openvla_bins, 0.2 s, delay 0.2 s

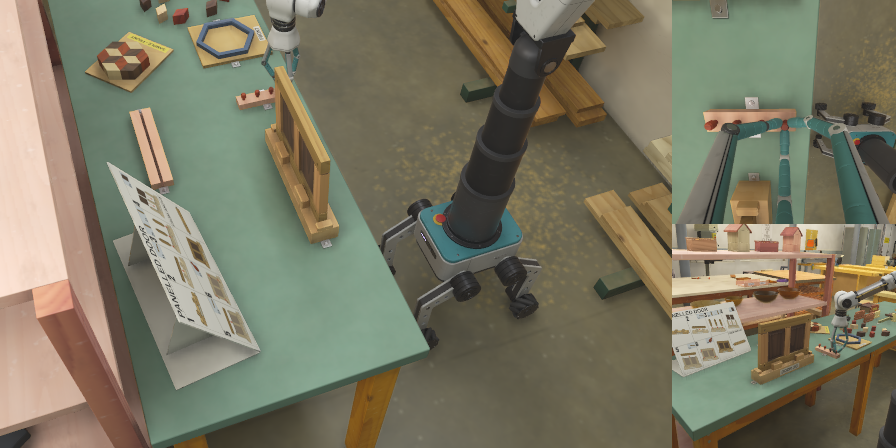R -147 -391 1932, -6 59 80, 99 16 -4, 8, tips 0 -9 201, 10 7 200, -9 6 200. Base. Camera 1374, 6 -59 -80

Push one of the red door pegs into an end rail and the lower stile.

128 127 127 128 128 128 0 128 128 128 128 128 128 128 128 128 128 128 128
